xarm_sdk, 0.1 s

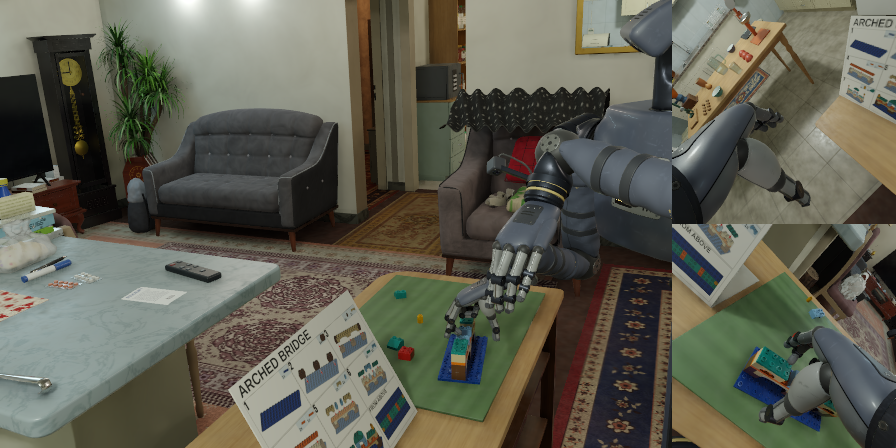R 375 -212 117, 0 0 -100, 80 -60 0, 81, tips 16 -5 124, 21 103 125, 4 79 124, -10 40 66, -21 39 60. L 532 162 395, 0 0 -100, -91 -42 0, 96, tips 15 12 123, 21 -106 124, 4 -106 125, -13 -107 122, -28 -104 102. Base. Camera 1082 935 792, -31 -90 -29, -94 35 -6
right.set_servo_cartesian([374.8, -211.9, 116.6, -179.9, 0.0, 52.9])
right.set_gripper_position(716)
right.move_thumb(16.1, -4.9, 124.3)
right.move_index(20.7, 102.9, 125.0)
right.move_middle(4.3, 79.2, 123.6)
right.move_ring(-9.7, 40.1, 65.9)
right.move_little(-21.4, 38.7, 59.7)
left.set_servo_cartesian([531.9, 161.7, 395.1, -180.0, -0.1, -64.9])
left.set_gripper_position(850)
left.move_thumb(15.1, 12.0, 123.1)
left.move_index(21.1, -105.7, 124.2)
left.move_middle(4.0, -106.2, 125.3)
left.move_ring(-12.5, -106.9, 121.5)
left.move_little(-28.1, -104.4, 102.2)
base.move(0.0, 0.0, 0.0)

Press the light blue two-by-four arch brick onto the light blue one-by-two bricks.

right.set_servo_cartesian([374.4, -211.4, 116.5, -179.9, 0.0, 52.9])
right.set_gripper_position(850)
right.move_thumb(15.5, -11.6, 123.4)
right.move_index(23.5, 104.9, 124.8)
right.move_middle(6.4, 105.6, 125.4)
right.move_ring(-9.7, 40.1, 65.6)
right.move_little(-21.2, 38.6, 59.7)
left.set_servo_cartesian([532.0, 161.7, 395.0, -180.0, 0.0, -64.9])
